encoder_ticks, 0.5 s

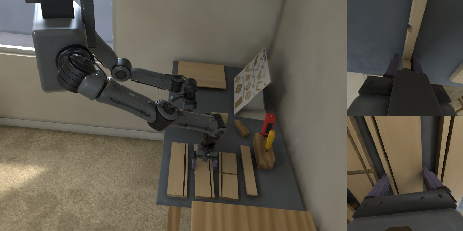R joints 58 14 -72 30 -67 -23 23, 579 -231 14, -1 -1 -100, -96 29 1, 85. L joints 34 -7 -11 48 -3 -82 -3, 600 122 34, 1 0 -100, -32 -95 0, 35. Torso joints 540. Base. Camera 44 -1272 1192, 26 75 -61, 96 -26 8
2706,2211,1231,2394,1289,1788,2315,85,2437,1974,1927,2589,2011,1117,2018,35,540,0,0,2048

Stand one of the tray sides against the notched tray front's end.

2710,2231,1239,2438,1267,1776,2340,75,2429,1974,1928,2626,2009,1090,2018,42,540,0,0,2048
